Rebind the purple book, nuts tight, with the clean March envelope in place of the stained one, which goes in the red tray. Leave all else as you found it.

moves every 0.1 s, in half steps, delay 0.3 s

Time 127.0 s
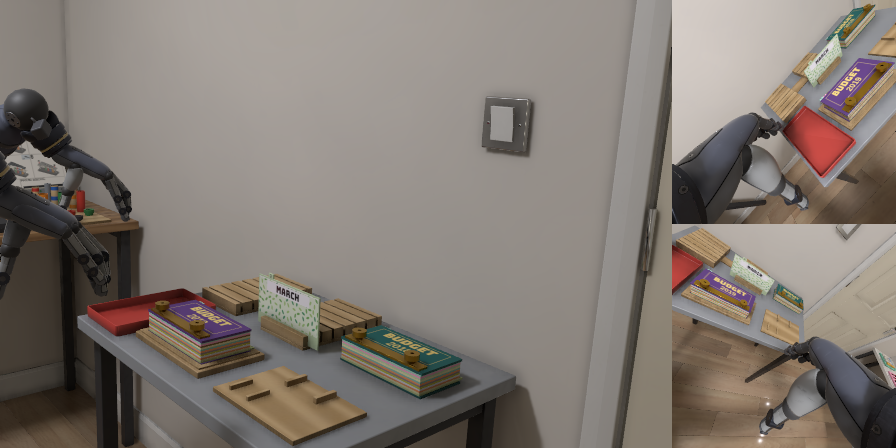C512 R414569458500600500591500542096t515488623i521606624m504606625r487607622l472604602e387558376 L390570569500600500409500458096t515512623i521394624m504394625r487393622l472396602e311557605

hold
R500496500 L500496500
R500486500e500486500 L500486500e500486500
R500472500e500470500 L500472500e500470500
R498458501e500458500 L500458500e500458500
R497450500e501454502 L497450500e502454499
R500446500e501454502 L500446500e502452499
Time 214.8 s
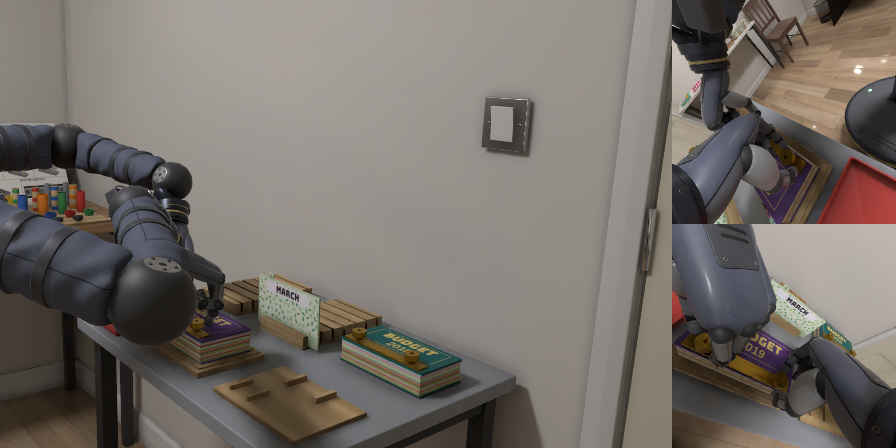C512 R449601520500600501590500543014t515526624i515567625m507543574r490540566l478539560e455564433 L429601543499600500497500600015t515474625i515433625m506457574r490460566l478461560e366545609

R500500500498478501500t505537483i507463481m500500497r500500497l501500497 L500500500502478499500t501492498i501508498m500500499r500500499l501500499e488490510
R499500498500450500500m500500497 L498500501503450500500t502480493i503519493m500500497r500500497l501499498
R497498500500422500500t503529488i505471487m500500497r500500497l501501497 L500500500501422502500t503471489i505528488l501500497
R499498498500410500500t503530488i505470486m500500497r500500497l501501497 L499498498500412500500t503476491i504525490m500500497r500500497l501500497e448460535
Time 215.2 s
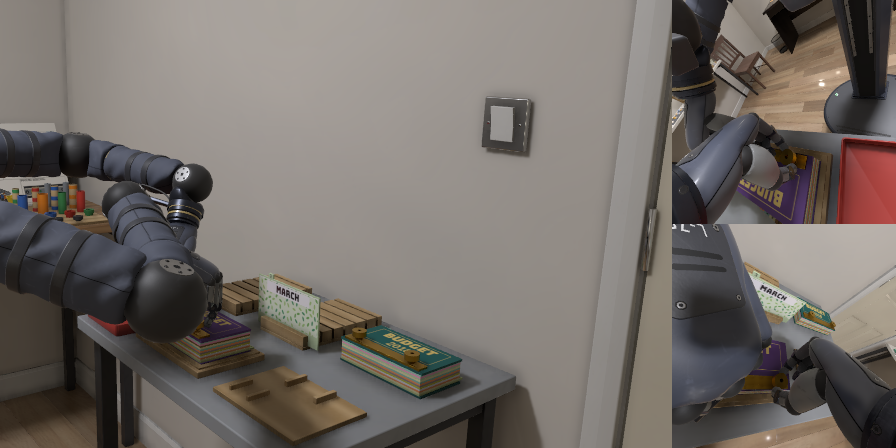C512 R449601520500600500595500530008t515530623i515563625m507544572r490540564l479539558e455565438 L429601543500600500511500599011t515472624i515435625m506457574r490460566l479461560e369546607

R499498498500420500500t503528489i505471487m500500497 L499498498499420498500t502477492i504523491m500500497r500500497l501500497e465432521
R499498498501432502500t504525491i503474489m500500497r500500497l500500498 L499498498499432498500t502480493i503520493m500500497r500500497e483404504
R500500500501438502500t504519494i502480493m500500497l500500498e495476460 L500498500500438500500t502484495i503516495m500500497r500500497l500500498e497398490
R500500500501440502500t503511497i502487496m500500497r500501497l500500498e499462470 L500498500500442500500t502489497i502511497m500500497r500499497l500500498e503410479
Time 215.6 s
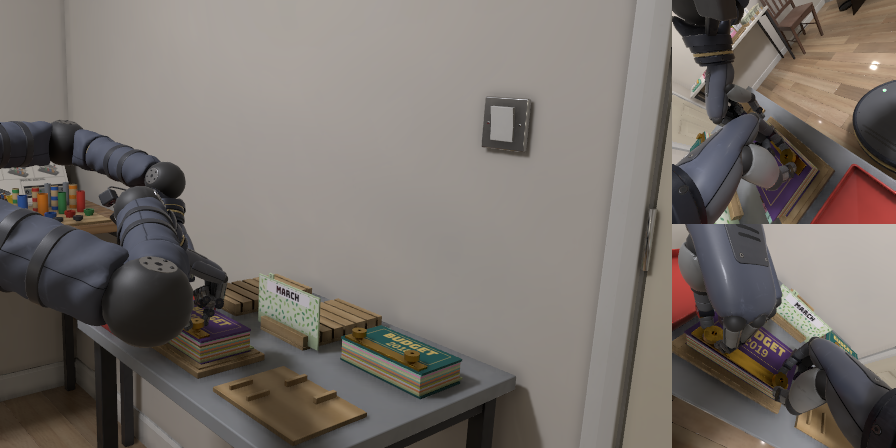C512 R448601520501600499564500577007t514531623i517563625m507544569r490540561l479540555e453560423 L429601543499600501455499589008t515470624i515437625m506457570r490460562l479461556e360537613

R499500498501446502500t502508498i501491498m500500497l500501498e502452480 L500500500500446500500t501493498i501508498m500500497l500500498e508426475
R499500498501450502500t501505499i501493498r500501498e503456487 L497500500498448501500t501495499i501506499m500500497r500499498l500499498
R500500500500450500500t501503499i501495499m500501498r499501499l500501499 L497500500498448501500t501496499i500504499m500499498r500499499l500499499
R500500500500446500500t500502500i501496499m500501500l500501500e503484500 L500500500500444500500t501498500i500503499m500499500r499499500l500499500
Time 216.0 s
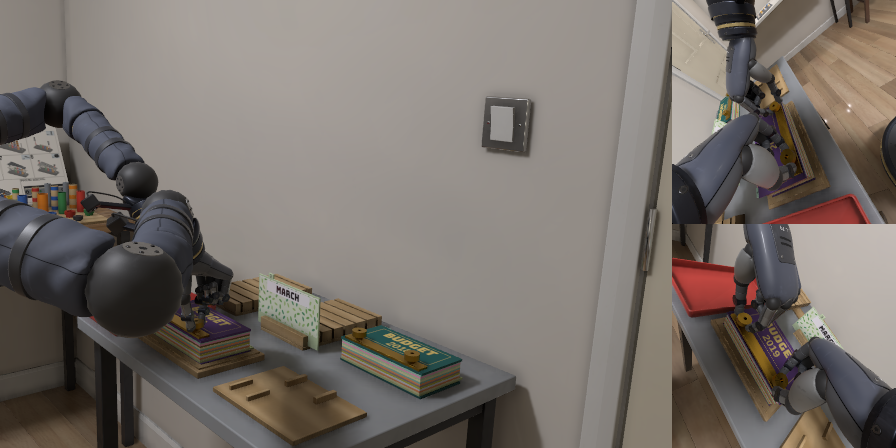C512 R448601520500600500525500597009t515530624i515564625m507544565r490541558l479540552e453552416 L429601543500600501422499563009t515471624i516437625m506457566r490460559l479461553e361518610

R500500500500434500500t499505499i501493498m500500501r500501501l500500501 L500500500500434500500t501499500i500503499m500500502r499499502l500500502
R500500500500424500500t500510497i502488496m500500501 L500500500500424500500t501498500m500500503r500500503e528528490
R500500500500414500500t500514496i502484495r500501500 L500500500500412500500t501494498i501508498r500500502
R499500498500404500500t501516495i503483494m500501499r500501499l500501499 L502500499500402500500t502490498i502511497m500500499r500499499l500499499e566514454
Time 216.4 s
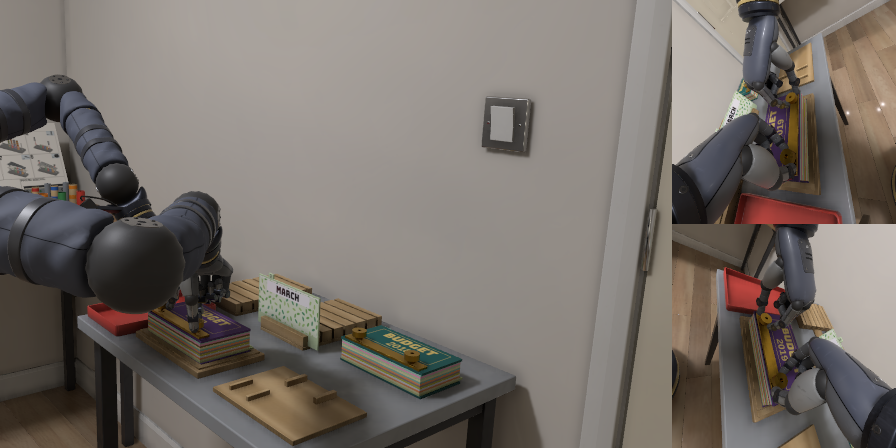C512 R449601520500600500484500599010t516529624i515565625m507544564r490542557l478541552e454548417 L429601543499600500403499526011t515471624i515435625m506456565r490459558l478460553e362520610

R499500498500396500500t501521493i504477492 L502500499500396500500t502489497i502513496m500499497r500499497
R500500500501390502500r500500499 L500500500501392502500t502486496i502515495m500500497l501499498e576512432
R500498500501392502500 L500500500501392502500i501513496m500499498r500499498l500499498
R500498500500400500500t502518494i503481493e507490590 L500500500501400502500t502487496r500499498e560520435
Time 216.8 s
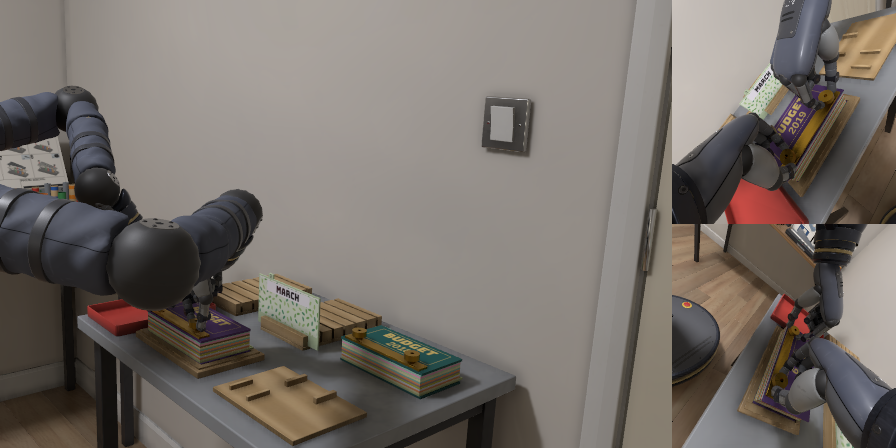C512 R449601520500600500425501566009t515531624i515564625m507545563r490543557l478542552e457551429 L429601543500600499409500458010t515471624i516437625m506456565r490458559l478459553e374524602

R500500500499422498500t501510497i502489497 L500500500500422500500t501493498i501507498r500500499
R500500500499458498500t500501500i500499500 L499500498500458500500t500499500i500501500m500500501r500501501l500501501
R499500498500496500500t500499500i500501500e501490502 L499500498500496503500t500501500i500499500
R499500498500530500500t500498500i500502500e501494470 L499500498500528503500t500502500i500497500
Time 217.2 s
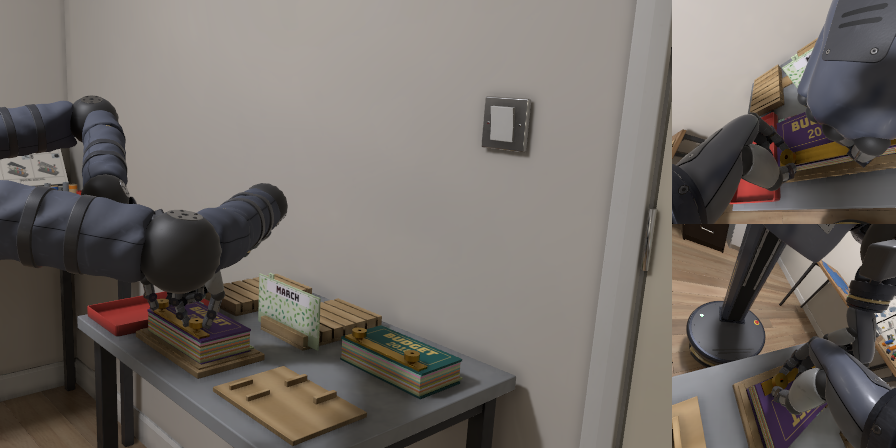C512 R449601520499600500400499501009t515530624i515563625m507545563r490543556l478542551e458551447 L429601543501600500458500409010t515471624i515437625m506455563r490457556l478458551e386528589

R500500500499556498500t500497500i500503500 L500500500500556500500t500504500i500497500
R500500500499580498500t500497500i500503500 L500500500500580500500e457476548
R500500500500596500500i500503500m500499502r500499502l500499501 L500500500500596500500i500498500m500501503r500500502l501500502
R499500498502606499500t500498500i500503500m500499505r500500504l501498503e488492404 L499498498499606498500i500498500m500502504r500501504l501501504e428482567
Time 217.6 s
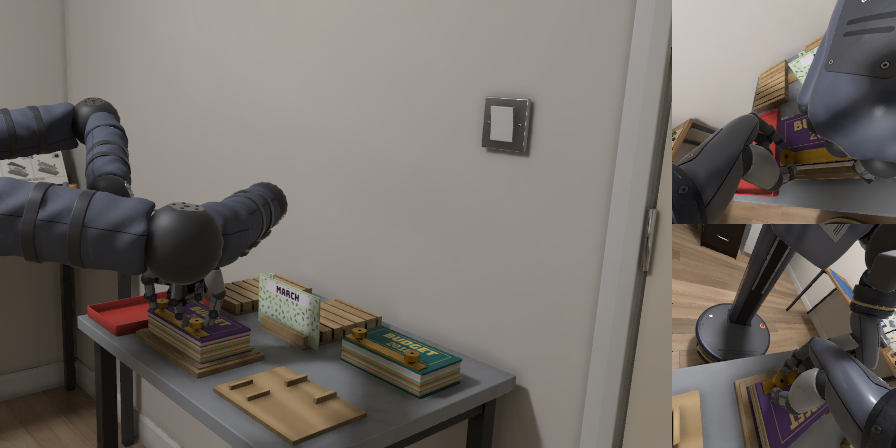C512 R448601520500600500401500511013t515528624i515565625m507545563r490543556l478542551e458550446 L429601543500600500450500413013t515473624i515434625m506455564r490458558l478459552e386528590

R499498498502606499500t500498500m500500506r500499503l501498506 L497498500499606498500t500501500i500498500m500500503
R497498500503598500500m499500506r500497504l500499504 L498498501499598498500i500498500m500502504r500500504l500500503e430488553
R498498501503590500500m499500506r500497504l500500502 L498500501499590498500m500501504l500500502
R500500500501578502500m500500502l500500502 L501500502498578501500m500501504r500500502
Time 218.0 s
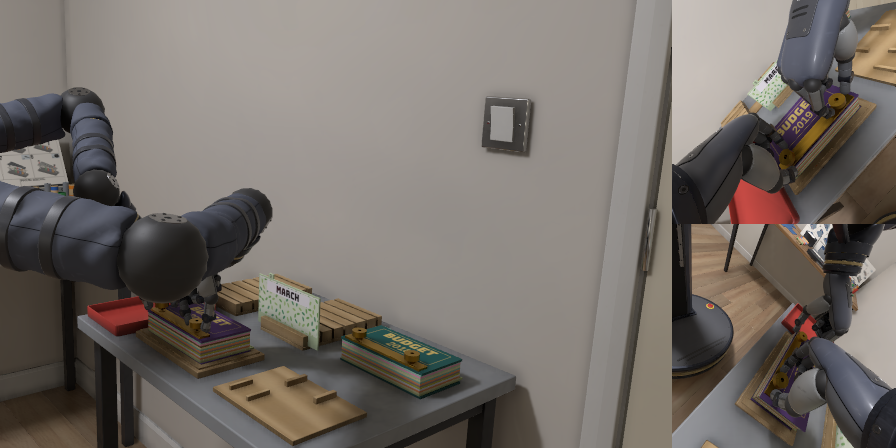C512 R449601519501600499439501579017t515524624i515570625m507544568r490542560l478540554e456549425 L429601542499600500403499477017t515476624i515431625m506457568r490459561l478460556e370524605

R500500500501566502500m500500502r500500502 L500500500498566501500r500500502l500500501e478468505
R499500498500560500500m500500502r500500502e497508490 L500498500497560500500m500499502l500500501e493450488
R500500500500558500500m500500502l501500501e496528498 L500498500499556498500r500501502
R500500500500554500500m500500501r500501501e495540504 L503498500500552497500e502478490
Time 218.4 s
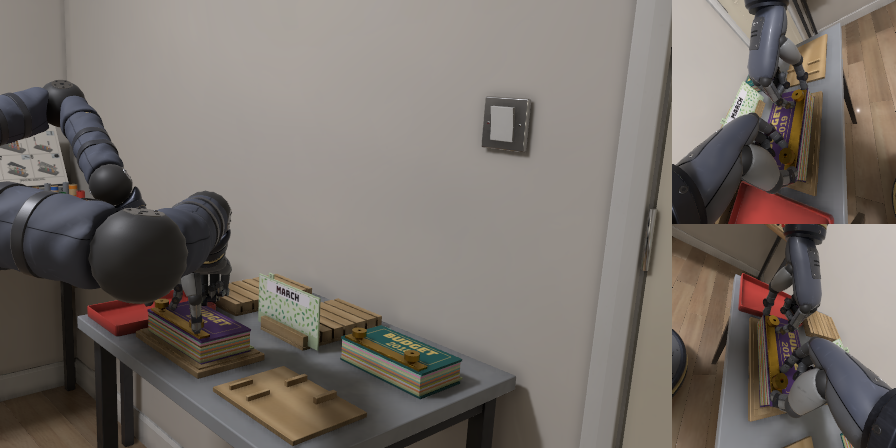C512 R448601520500600500493500600019t515524624i515570625m506544572r490539564l478540558e454546416 L429601543499600500406499535017t514476624i515430625m506458572r490459564l478460558e362519609

R501500502500550500500r500501501l500500501e498542510 L504500502502548499500m500499501l501501501e497528513
R501500502500546500500l500499501e497544515 L501500502500546500500e490572529
R501500502500546500500e498540520 L498500501498546501500e490588529
R498500501500554500500 L498500501500556500500e495596522
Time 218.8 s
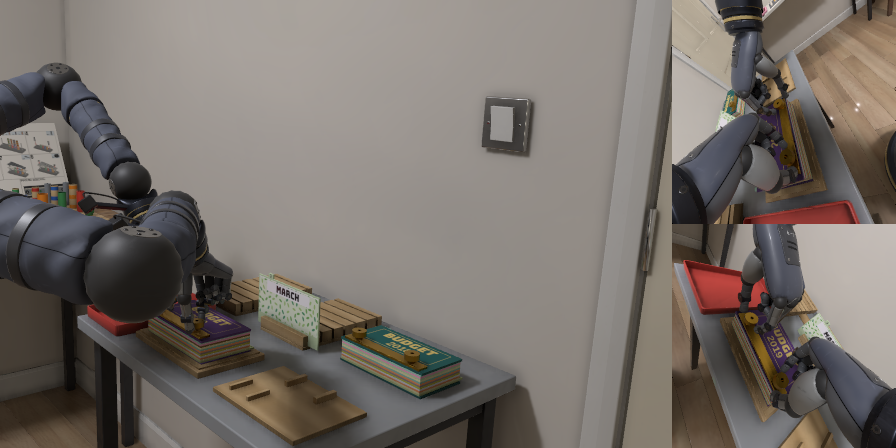C512 R448601519500600500532500595018t515524624i515570625m506544574r490540565l479540559e453553417 L429601542500600501426499568018t514476624i515430625m507457574r490460566l478460559e362515608

R499500498499572498500 L499500498500574500500
R500500500499586498500t500503500i500496500 L500502500500586500500t501496500i500503500
R500500503500590500500t500504500i500495500 L500500500499592498500i500504500e542572473
R498500501498584501500i500495500 L500500500500586500500i500504500
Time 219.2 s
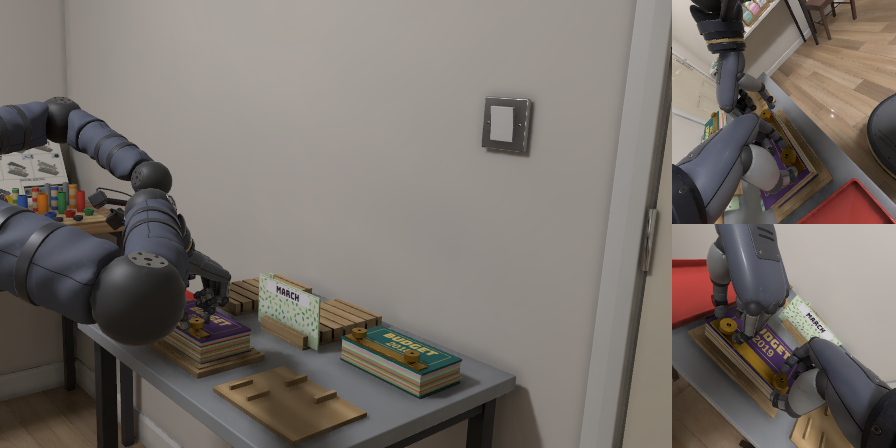C512 R448601519500600500562500578018t515524624i515570625m506544574r490540566l479539560e453559420 L429601543499600501454499589018t514476624i515430625m507456574r490460566l479461559e360530613

R500500500497556500500t500501500i500499500 L500502500500556500500t500501500i499500500
Rt501513497i502486496m500500499r500500499l500500499 Lt501485496i502514496m500500499r500500499l500500499
R499500498500484500500t503530489i505469487m500500497r500500497l501500497 L499500498502484499500t504464485i506534484m500500497r500500497l500500498
R497500500500454500500t505542478i508459476 L498498501502454499500t508449468i511548467l501500497e471486524
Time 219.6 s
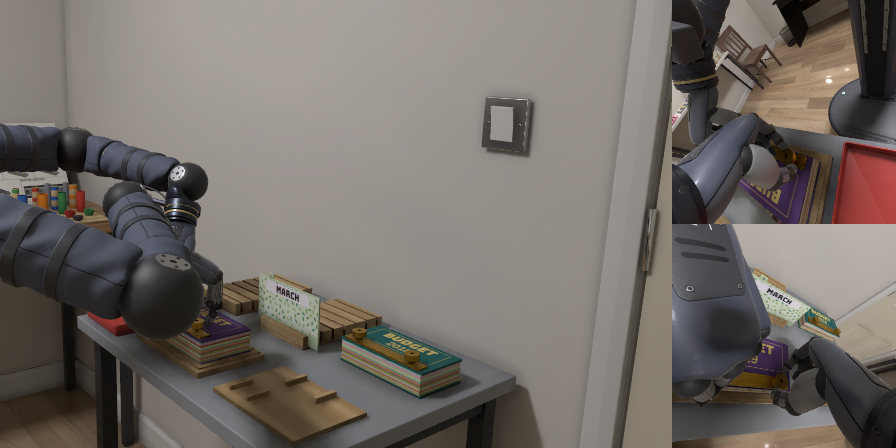C512 R449601520500600500597500525013t515527624i515566626m506544574r490540566l479539560e455564439 L429601543500600500517500599013t515473624i515433625m507456574r490460566l479461559e370545606

R499500498500428500500t505539481i507463479m500500497r500500497l501501497 L497498500500428500500t508448465i511548465m500500497r500500497
R499498498500410500500t504534485i506466483m500500497r500500497l501500497 L500498500500412500500t508452469i510546469m500500497r500500497l501499497e448462535
R499498498500414500500t503528488i505471487m500500497r500500497l500500498 L502496499500416500500t510457474i509544473m500500497r500500497e462444523
R499500498501426502500t502522492i504478491m500500497r500500497l500500498 L500496497500426500500t511461478i508544476m500500497r500500497l500500498
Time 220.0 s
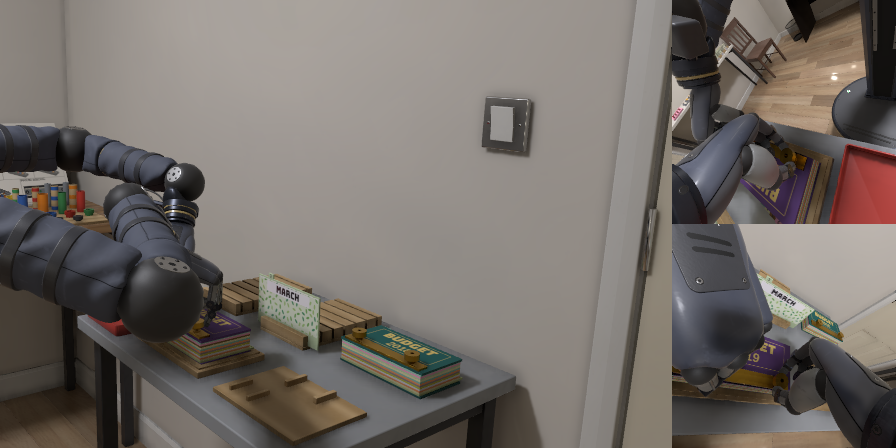C512 R448601520500600500586500551007t515531623i516562625m506544571r490540563l479539557e455563431 L429601543500600501488499599006t513467623i516436624m507456571r490460563l479461557e365543611

R500500500501434502500t501515496i502484495m500500497r500500497l500500498 L502498499500432500500t511465482i507540480m500500497r500500497l500500498e486440501
R500500500501438502500t501510497i502488496m500500497l500501498e501466470 L502500499500436500500t511469485i506535484m500500497l500500498
R500500500501440502500t500507498i501492498m500500497r499501498l500501498e505446481 L502498499500440500500t510473489i505531488m500500497r500499498l500499498
R500500500500442500500t500505499i501494499m500500497e505444491 L500498500500442500500t508477491i504525491m500500497
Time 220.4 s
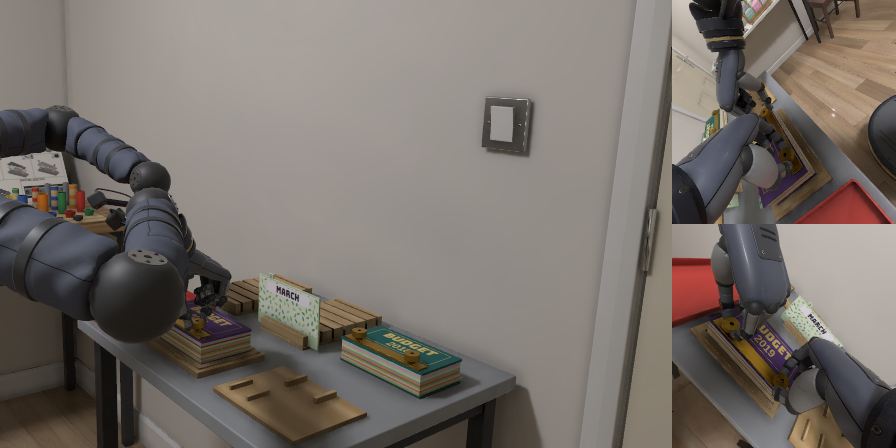C512 R448601519500600499550500587008t515531623i516563625m507544567r491540559l479539554e453558420 L429601543499600501441499581005t511466622i516435624m507456568r490460560l479460554e359534614

R500498500500442500500t499503499i500497499m500501499r500502500l500501499 L497500500500442500500t505483495i503517495m500499498r499499498l500499499
R500498500500434500500t499504499i501495499r500502500l500501500 L497500500500434500500t502490497i501511497m500499498l500499499e516512492
R500500500500424500500t499503499i501496499m500500502r500501501l500500501 L500500500498424501500t503494499i499508498r499499499
R500500500501416502500t499507498i501494498 L500500500500416500500t503497499i500506499r500498499
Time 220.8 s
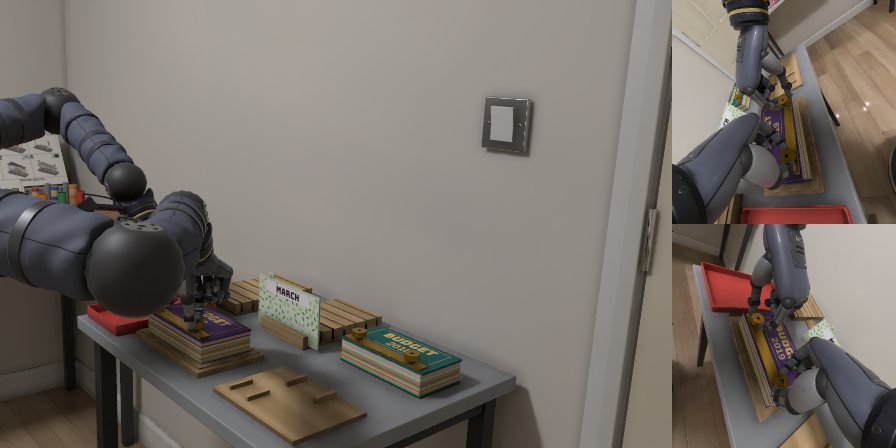C512 R448601520500600500508500600010t516529624i515563625m507544564r490540557l479540552e454549416 L429601543500600500412499548007t516468623i517436625m507456564r491459558l479459552e359525613

R500500500501408502500t499512497i501489497m500500501 L500500500501406502500t502497499i500504499m500500501r500498500e560516463
R500500500500398500500t500515496i502485495m500500499r500501499l500501499 L500500500501396502500m500500502r500499501l500500501
R500500500500392500500t500520494i503481493 L501502502500392500500t501495498i501506498e579514435
R498500501500390500500t500518495i503482494m500501498r500501498 L501502502500390500500t501490497i501510497
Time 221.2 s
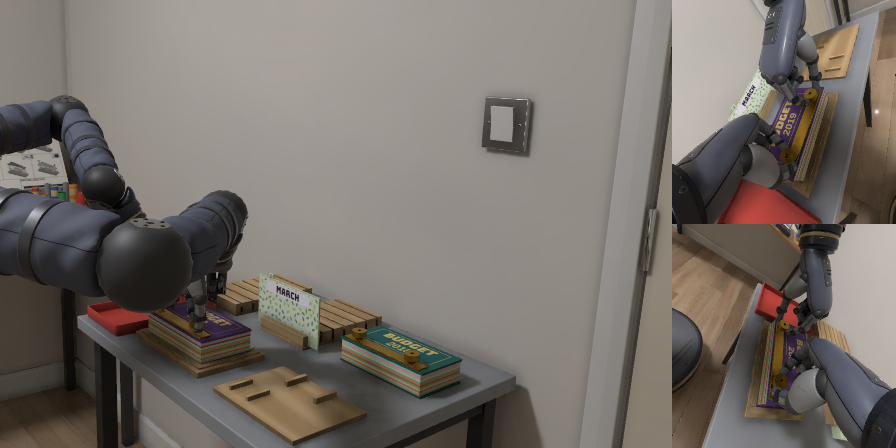C512 R449601520500600500445500584009t516529624i515563625m507544565r490542558l478541553e456550423 L429601543500600499401500484009t517470624i515435625m507455562r490458556l478458551e368529608

R498498501500396500500t500515496i503485495e508496595 L498500501501396502500t502483495i502515495
R498498501500410500500t499512497i502488497e503482583 L498500501503410503500t503473490i504523491e552510437
R498500501499444498500t499509498i501492498 L499500498501442502500t505468486i506529487r500500499e532492458
R497500500499476498500t498506498i500495498 L499500498501476502500t504469487i505528488m500500499l500500499e515484477
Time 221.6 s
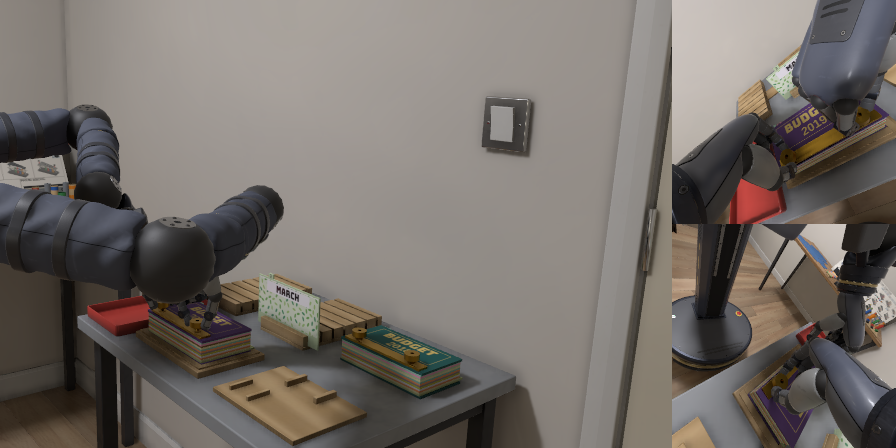C512 R449601519500600501402499521009t516530624i516562625m507545563r490543556l478542551e458552442 L429601543501600499441500419009t516470624i515437624m507455564r490457557l478458552e382534595

R499500498499492498500t498504499i500496499m500499501 Lt503472489i505527489
Rt498503499i500498499m500499502r500500501l501500501 Lt502476491i504523491
Rm500499503r500499502l501499502 Lt502481494i503519494r500499499
Rt499502500i501499500m500499504r500499503l501499503 Lt501487496i502513496
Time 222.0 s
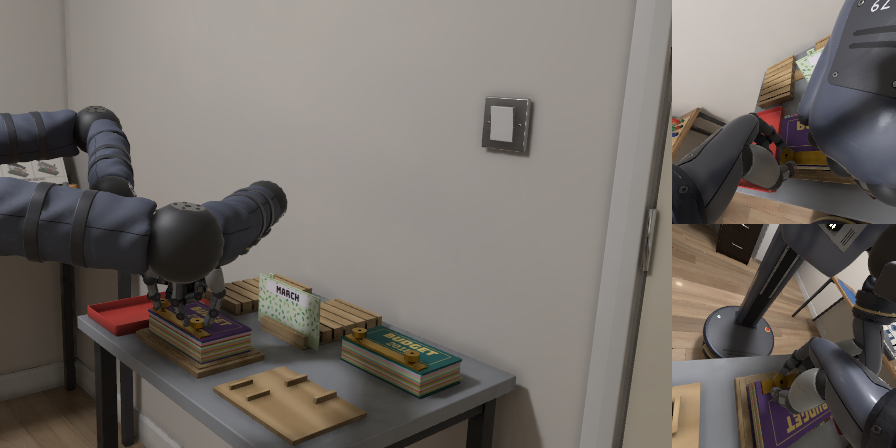C512 R449601520499600501400499495011t515528624i515563625m507545563r490543556l478542551e458550448 L429601543501600500464500407007t517468623i516436625m507455563r490457557l478458551e387532589

Rt499505499i501496499r500499503 L498500501500498500500t500493498i501508498
R498496501t500510498i502491498 L500496500t500495499i500506499
R498492501t500513497i501489497m500501499r500500499l500500499 L500492500t500496499i500504499r500500501
R500492500t500511497i501491498m500500497r500501497l500501498 L500492500t500496499m500500502r500501501l501500501
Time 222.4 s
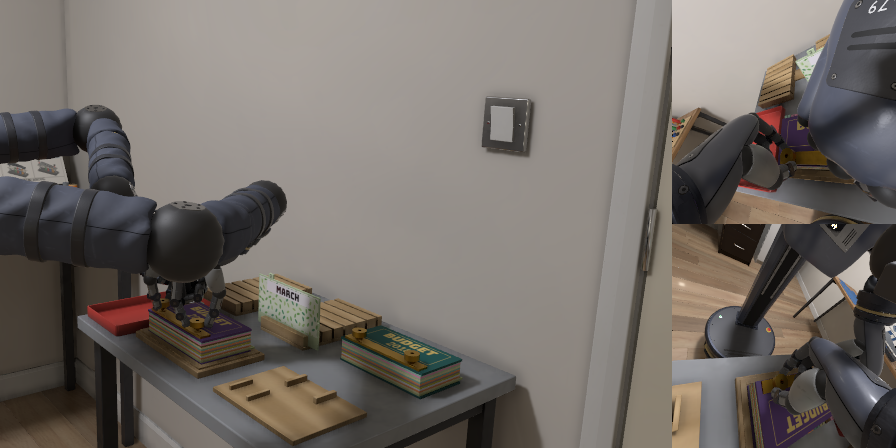C512 R449601520500600500400500495010t515528624i516563625m507543567r490542560l479541554e458550449 L429601543500600500464500407008t516469624i515436625m507455563r490457556l478458551e387532589

R499494498t499508498i500493498m500500497 Lt500497499i500503499r500501502l501501502
R499496498t500506498i501494498m500501498 Lt500498500m500501503r500501503l501501503
Rt500504499i501495499m500501500 Lt500496499i501506499m500501503
R500498500t500503499i501497499m500500501r500500501 Lt501495499m500500501r500500501l500500501
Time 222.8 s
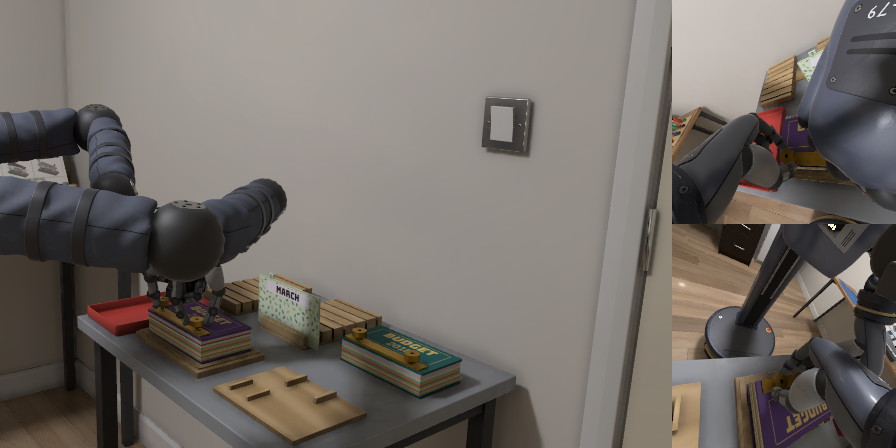C512 R449600520500600500400500495009t515530624i515563625m507544565r490542558l478541553e458550449 L429600543500600500464500407009t516470624i515435625m507455564r490457557l478459551e387531589

R500502500t500501500i500499500r500500501 L498504501t500498500i500502500m500499499r500500499l500500499
R500506500500504500500t500499500i499500500m500499500r500500499 L498508501500504500500t500501500i500498500r500500498
R500506500500522500500t500498500i499502500r500500499 L499506498500524500500t500502500i500497500
R500504500500546500500t500497500i500503500 L500502500500546500500t500503500i500496500
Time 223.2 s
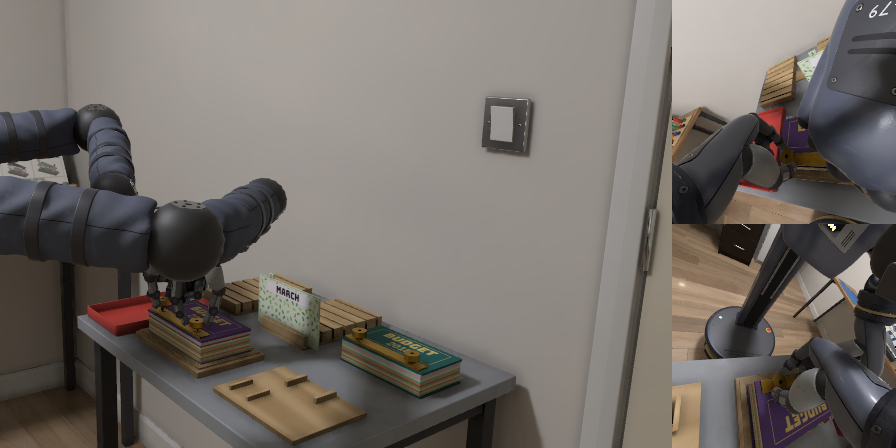C512 R449600520500600500400500495010t515529624i516564625m507544565r490542558l478542552e458550449 L429600543500600500464500407010t516470624i515435625m507456566r490458559l478459554e387531589

R499502498500572500500t500496500i500504500e499498433 L500500500500572500500t500504500i500496500e462476545
R499500498500592500500i500504500m500500504r500499504l500499502 L500500500500590500500t500504500m500501503r500501502l500500502
R499498498500602500500i500503500m500500506l501497503 L497500500500602500500t499503500m499501505r500501504l500501504e433480566
R500498500500606500500m499500506l501498504 L497498500499606498500m499500506l500501503
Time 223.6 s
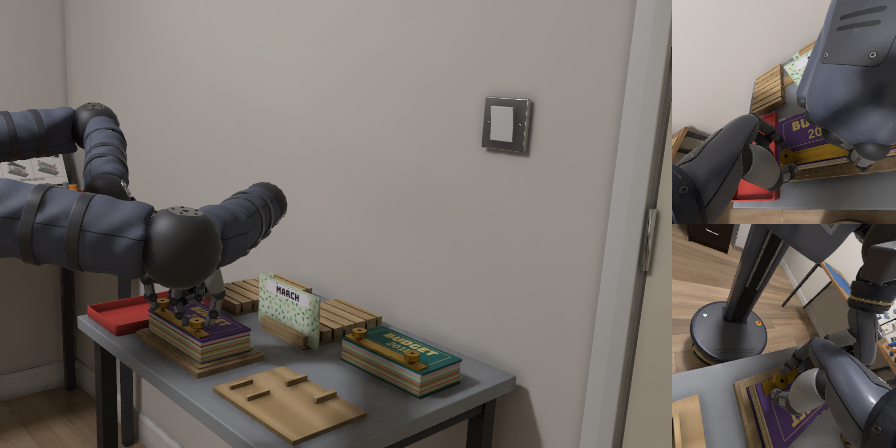C512 R449601520500600500404500527015t514526624i515567626m507544565r490542557l478541552e458551440 L429601543500600500436500423015t516473624i515431625m507455565r490458558l478460553e382529594

R500498500502602499500m499500502r499500502l500499503 L500498500499602498500m500500506e425488560
R498498501503594500500m500500502r499500502 L500500500499594498500m500501503r500500502l501500502
R497500500503582500500m500500502l500500502 L500500500498584501500m500500502
R500500500501572502500r500500502 L500498500498572501500m500500501r500500502e469468513
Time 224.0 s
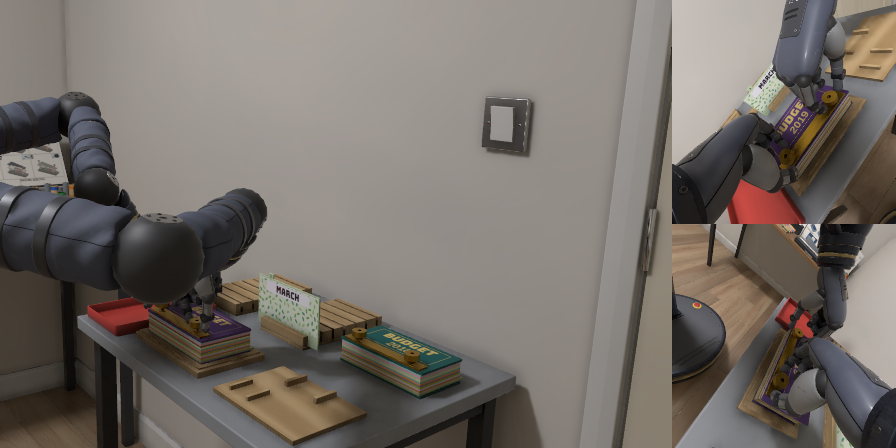C512 R449601519500600499441501581018t514524624i515570626m506543571r490541561l479539556e457549426 L429601543500600500402500478018t515476624i515429625m506456571r490459561l478461556e372526604

R500500500500566500500m500500502r500500502l500500502 L500500500497564500500r500500502l500500502e485452497
R499500498500562500500e495524494 L500500500499562498500m500500501r500500502
R498500501500558500500r500499501e496544501 L501498502500558500500e498480494
R501502502500554500500m500501501r500499501l501500501e498548510 L504498502500552500500r500501501e495528512
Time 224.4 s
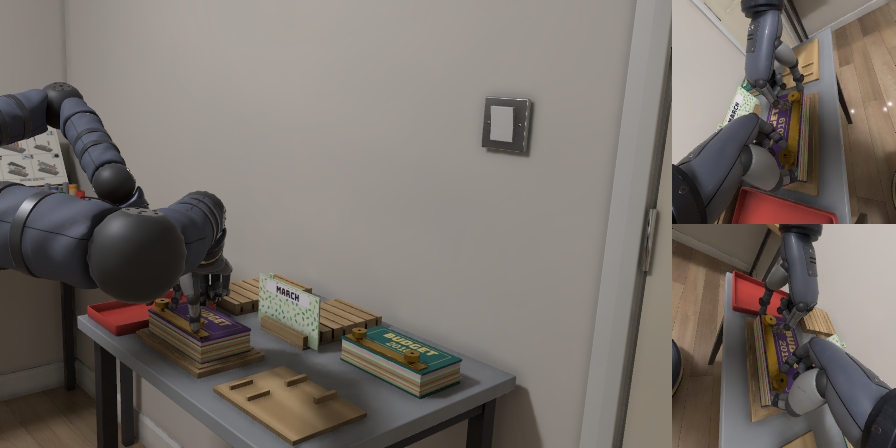C512 R449601520500600500495500600018t514524624i515570626m506543572r490541564l479539558e454546417 L429601542499600500407499537018t515476624i515429625m506457573r490459564l479461558e361522611

R501500502500552500500e498546517 L503500500499550498500r500501501e492568525
R501500502500552500500e499542521 L498500501499550498500e493584524
R500500500500560500500 L498500501500562500500e505600512
R500500500500576500500 L499500498500578500500
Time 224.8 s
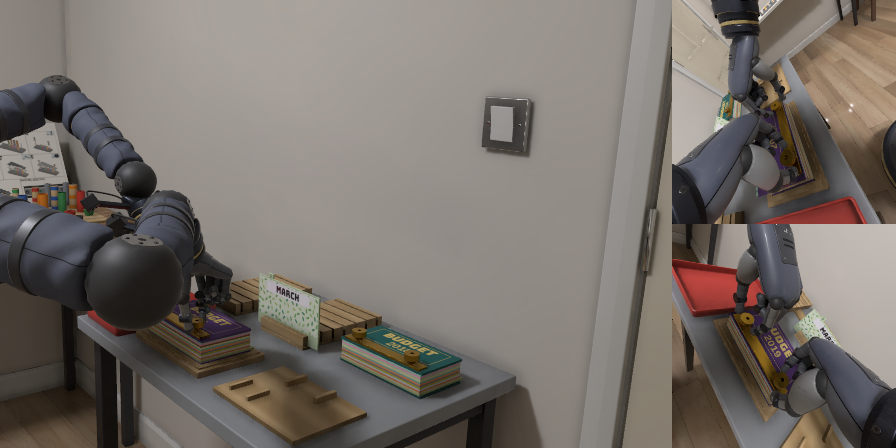C512 R448601519500600500536500593018t514524624i515570626m506543574r490540565l479539560e453553417 L429601543499600500429499571018t515476624i515429625m506457574r490460565l478461559e361519610

R500500500500588500500t501505500i500494500 L500502500500590500500t500495500i500505500e533584480
R498500501498590501500 L500500500500592500500
R500500500497580500500t500502500i500497500 L500500500500580500500i500505500
R500500500497550500500t501516495i502483494m500500498r500500499l500500498 L500500500500550500500t501490497i501510497m500500499r500500499
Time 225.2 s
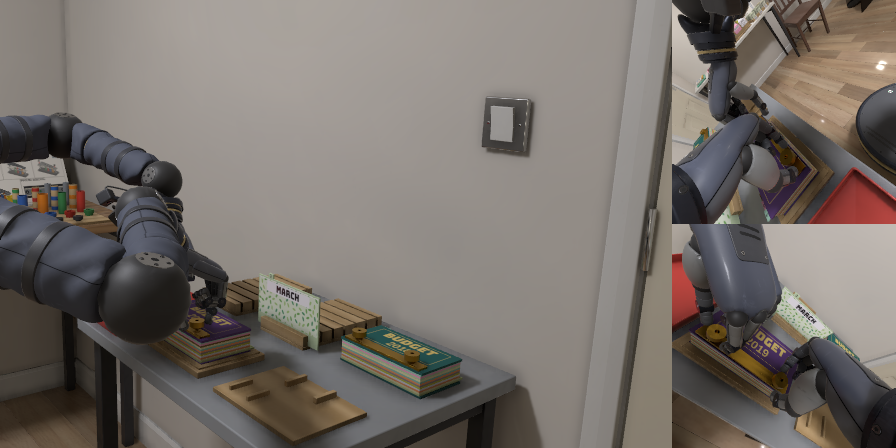C512 R448601519500600501582500558017t515525624i515569626m506544574r490540566l479539560e454561428 L429601543499600500480499598017t515475624i515430626m506457574r490460566l478461559e364542611

R499500498499512498500t502525491i504474490m500500497r500500497 L499500498502514499500t502476492i504524491m500500497r500500497l501500498
R497500500499476498500t503528490i505473489m500500497l501500497 L499498498502478499500t503468487i505531486e483492514
R497500500500448500500t503533486i506468485m500500497r500500497 L498498501500448500500t504467485i505532485m500500497r500500497l501500497
R497500500498424501500t503531487i506470486m500500497r500500497l501501497 L498500501500422500500i504530486m500500497r500500497e450478536
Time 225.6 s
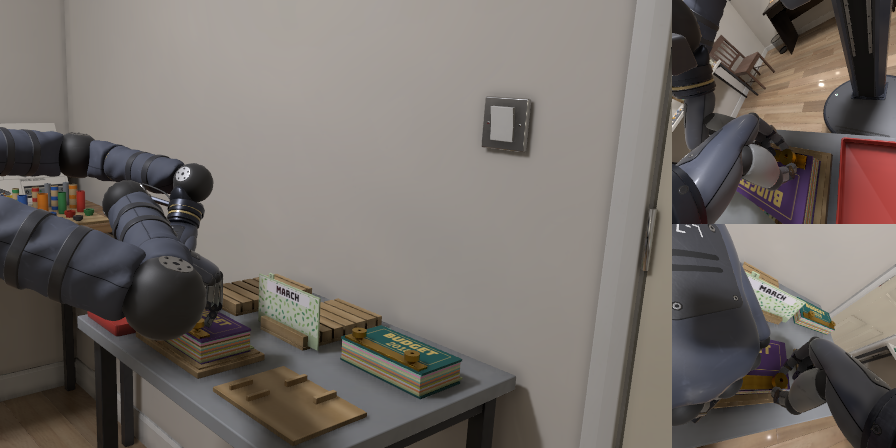C512 R449601520500600500597500524008t515530623i515563625m507544572r490540564l479539558e455565439 L429601543499600500518500598008t515470624i516436625m506457573r490460565l479461559e370547606

R499498498500412500500t503526490i505473489m500500497 L499500498500412500500t507471488i503527488m500500497r500500497l500500498e453456534
R499498498501420502500t503520493i504479492m500500497r500500497l500500498 L500498497500420500500t508475490i503524490m500500497r500500497l500500498e464430522
R499500498501432502500t502514495i502484495m500500497r500501497l500500498 L502498499500432500500t510481494i502517494m500500497r500500497l500500498e483408504
R500500500501436502500t502509497i501489497m500500497l500500498e493472460 L500498500500438500500t511487497i497511496m500500497l500499498e497400490
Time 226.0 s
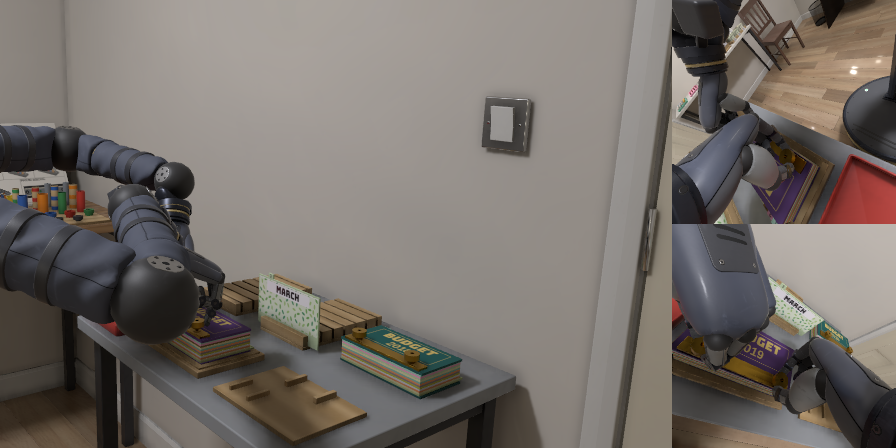C512 R449601520500600499579500561007t514531624i515563625m507544569r490540561l479540555e455562430 L429601543499600501476499597006t511468623i517437625m507457569r490460562l479461556e364544611

R500500500500440500500t502506498i501493498m500500497r500501497l500501498e499458470 L497498500500442500500t512489497m500500497r500499498l500499498
R499500498500446500500t501505499i501494499r500501498e502452480 L498498501500444500500t513490497i497509497l500499498e508428478
R500500500500448500500t500505499i501496499m500501499l500501499e504454489 L495500497498448501500t509494499i500505499m500499498r499499498l500499498
R501500502501448502500t500512497i501492498r500501500 L496500495498448501500t507497499i500502499r499499499
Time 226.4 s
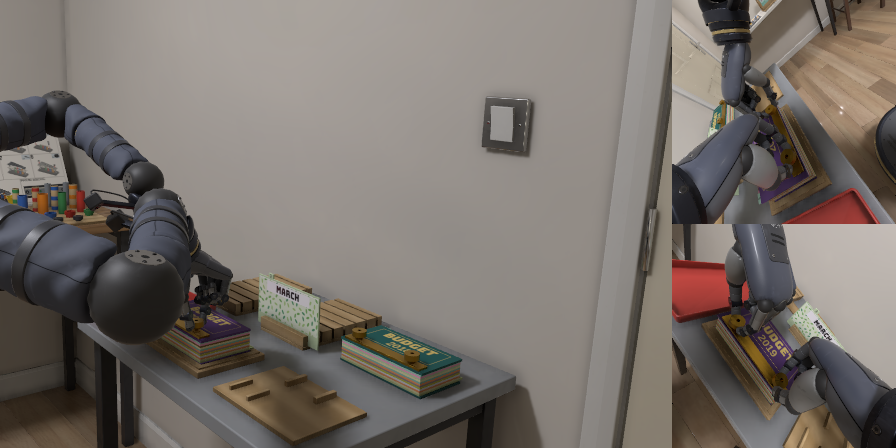C512 R448601519500600499534500594010t516529624i515563625m507544565r490541558l479540553e453555417 L429601543500600501428499570006t512468623i516438625m507457565r491460558l479460553e360523612

R501500502503444500500t500519494i502488496 L498502494500444500500t505498500m500499500r499498500
R501500502500434500500l500501500 L498502494500432500500t505499500i500499500m500500501l500500501e519530498
R503500500500424500500m500500499r499501499 L499500493500422500500t507495499i500501500m500500502r500499501
R500500500500412500500t500518495i502486496l500501499 L502500496500410500500t505488496i501508498e551518471
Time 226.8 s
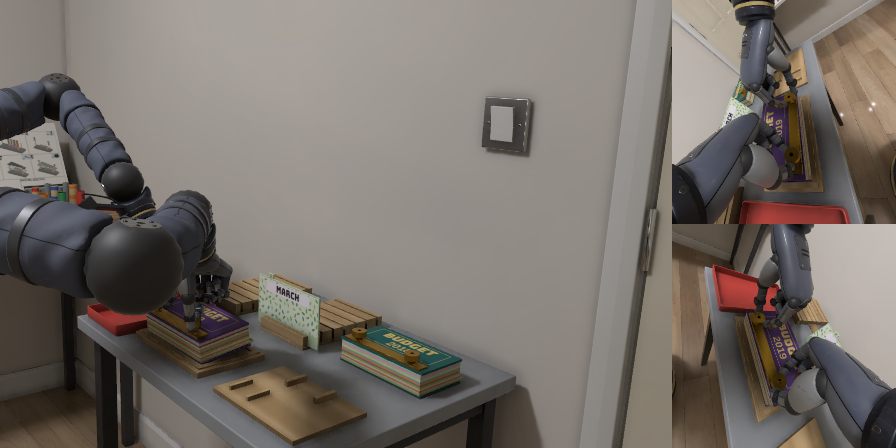C512 R448601519500600500495500600010t517528624i516561625m507545564r490542557l478541552e453549416 L429601543500600500407500537006t513468623i516439624m507456563r490459557l478459551e361519610

R499500498500402500500t501519494i502483494 L502500496500400500500t505482494i502514495m500499500
R497500500500394500500e517510580 L503498495501394502500t507483495i502513496r500500499l501500499e580516437
R497500500501390502500t503515496i502486496 L502498493501392502500t509484495i502513496m500499499e581514428
R497500500498392501500t502511497i501491497 L504498492500394500500t511484496m500500499r500499498
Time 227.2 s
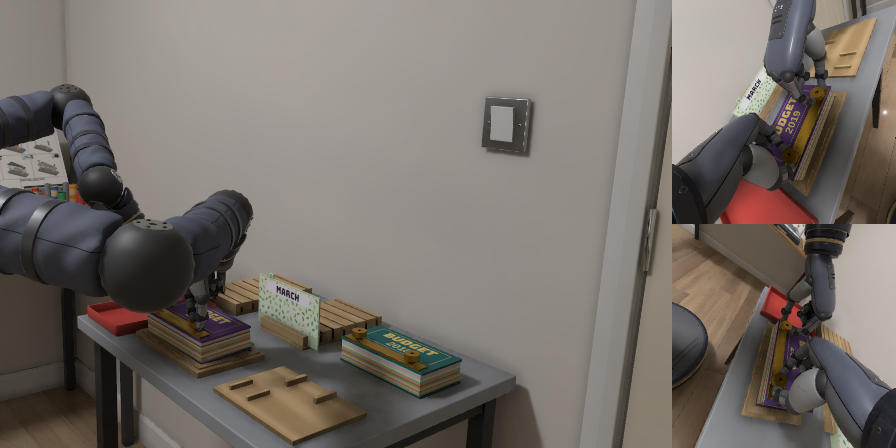C512 R449601520501600500438501578009t514530624i516563625m507545563r489543556l478542551e456551425 L429601543500600499403500474007t512469623i515438624m507456565r490458558l478459552e370524605

R497500500498400501500t502508498i501494498e506492596 L504498492500400500500t512486496i501509497m500500499e562524433
R498500501500426500500t502507499i501496499 L503498495501424502500t513488497i501507498
R499500498499462498500t501505499i500498499m500500501r500500501l501499501 L505498493501460502500t513492498i500504499l500499500
R499502496499486498500t500511498i500496499 L504500489501486502500t510500501i500502500
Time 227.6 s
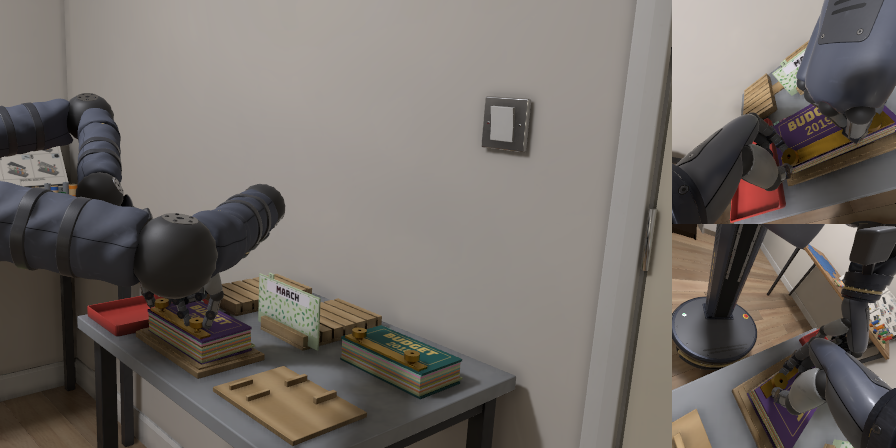C512 R449601520500600501402500521010t514529624i515562625m507545563r489543556l478542551e458552439 L428601543501600499441499420005t508468623i516440624m507455563r490457556l479459551e381526595

Rt500507498i500496499 Lt499503501i500501500
Rt499495501i499505501m499499507r501498506l500498505 Lt496510503i499493502m500501506r500502506l501502505
Rt501492502i499506502 Lt496508502m499502511r500503510l501503508
Rr500499504 L498500501
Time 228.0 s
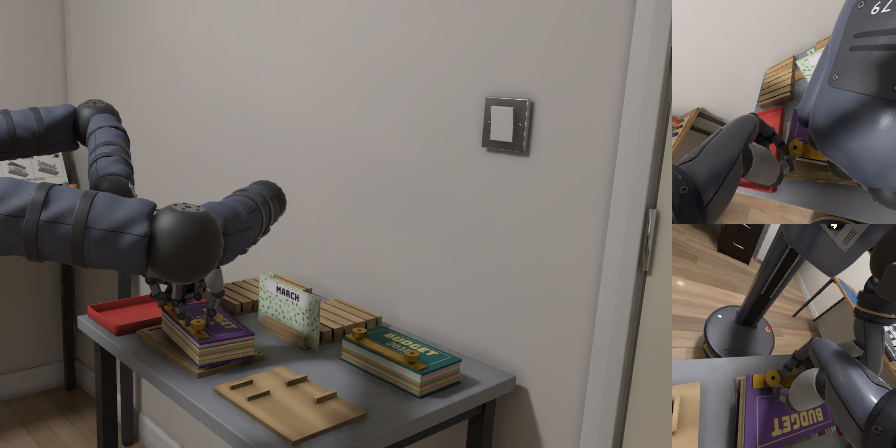C512 R449601519500600501400500495001t514535623i516558624m507545564r490543557l478541552e458551448 L429601542501600500464500407000t519463622i516442624m507455563r490457556l478458551e387529588

Rt501498501m500500502r500500502l500500502
R500498500m500500502r500500502 L500498500
R500494500t500501500m500500502r500500502l501500502 L500494500m500499501l500500501
R498490501m500500502r500500502 L498492501
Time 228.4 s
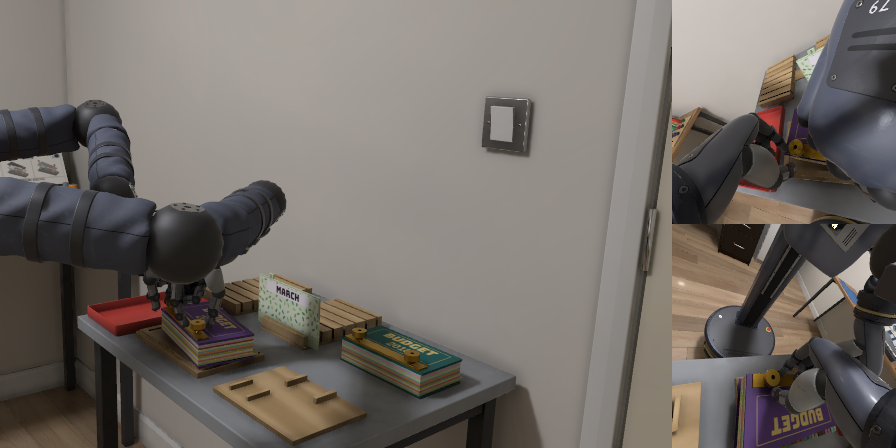C512 R448601520500600501400500495011t515528625i515565626m506544570r490541562l478539556e458551448 L429601543500600500464500407009t515470624i515436625m506457573r490460565l479461559e387529588

Rm500500502l500500502 L498494501
Rm500500502r500499501l500500501 L500496500
Rr500499501
hold
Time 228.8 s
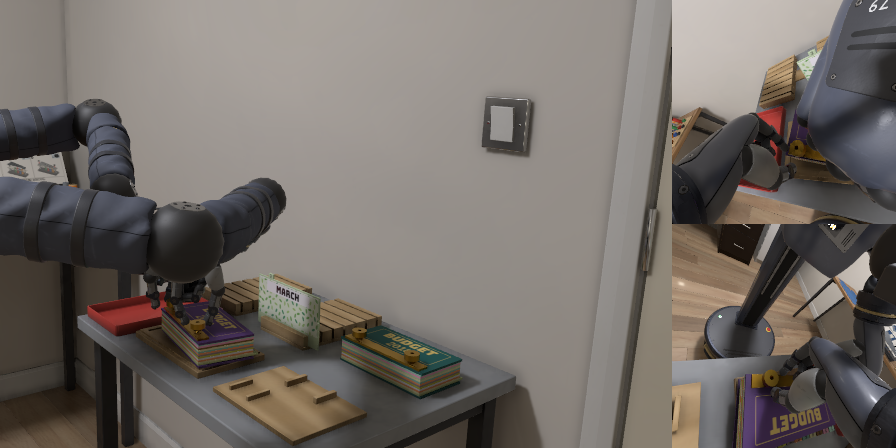C512 R448599520500600501400500495010t515529625i515565626m506543572r490541565l479539559e458550448 L429600543500600500464500407010t515471624i515435625m506456574r490460566l479461560e387529588

R500498500t500497500i500503500 L500498500t500505500i500496500
R500484500t500490500i500510500e502486499 L500484500t500510500i500490500
R502470499500506500500t500491500 L500472500500504500500
R502476496500522500500 L503476497500522500500
R501490492498544501500 L507490496500544500500
